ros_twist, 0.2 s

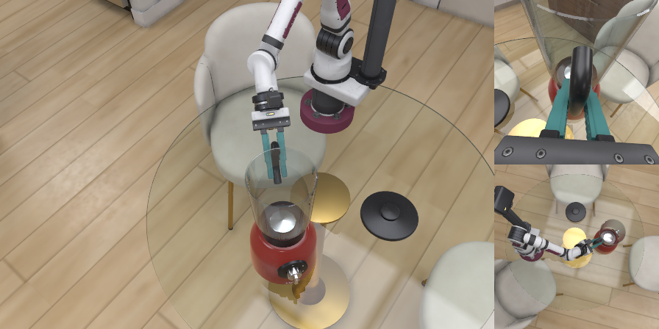R 427 119 259, 56 55 -61, 69 -72 -2, 18. Camera 864 451 1030, -43 -41 -80, -62 78 -7

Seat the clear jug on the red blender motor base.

twist: {linear: {x: 0.000, y: 0.000, z: 0.000}, angular: {x: 0.00, y: 0.00, z: 0.00}}
gripper: {position: 0.000}
